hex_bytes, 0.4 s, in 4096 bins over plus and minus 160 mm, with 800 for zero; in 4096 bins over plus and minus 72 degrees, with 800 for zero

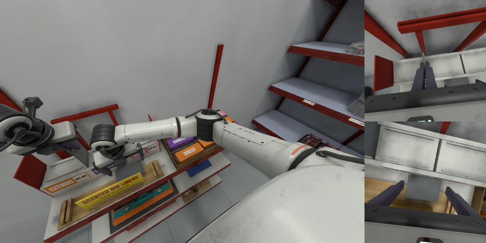R -248 503 280, -13 97 22, 85 0 53, 128. L -414 382 288, -24 87 43, 88 0 48, 3. Base. Head -30 41. Camera 566, 0 66 75, 100 0 0

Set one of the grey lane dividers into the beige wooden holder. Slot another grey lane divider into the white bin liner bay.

80080080080080080000B7D58008377FC7B77FCFFF800800800800800
